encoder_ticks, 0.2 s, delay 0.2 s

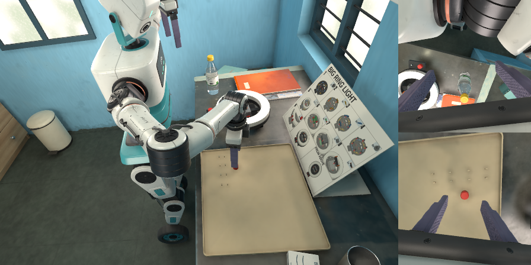R joints 116 60 -123 121 -84 75 -107, 382 -271 80, 0 0 -100, 28 96 0, 70. L joints 133 59 -69 132 -31 111 -69, 184 223 342, 0 0 -100, -35 93 0, 128. Torso joints 406. Base. Camera 294 -822 789, -4 70 -71, 99 -6 -11
3372,2735,645,3430,1089,2900,828,70,3558,2715,1267,3551,1700,3314,1264,128,406,0,0,2048

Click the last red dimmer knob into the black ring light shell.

3372,2736,645,3432,1089,2901,829,30,3558,2715,1267,3551,1700,3314,1264,128,406,0,0,2048
